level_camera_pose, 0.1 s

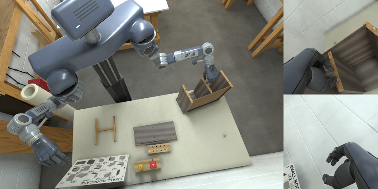R -410 698 1, 31 85 -42, 71 -50 -50, 30, tips 15 24 124, 23 69 125, 6 69 126, -10 40 66, -21 39 59. L 385 963 513, 1 100 0, -41 1 91, 4, tips 15 -34 123, 15 -62 126, 7 -44 74, -10 -40 66, -21 -39 60. Base. Camera 2031, -7 91 40, 100 8 0
R398674250531585458571450450030t500500500i500500500m500500500r500500500l500500500 L596741378501600500459501591004t500500500i500500500m500500500r500500500l500500500 B500500500

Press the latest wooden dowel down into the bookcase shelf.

R398674250530586458571450450030l500500499 L596746378500600499459501591010t502506503r500500499
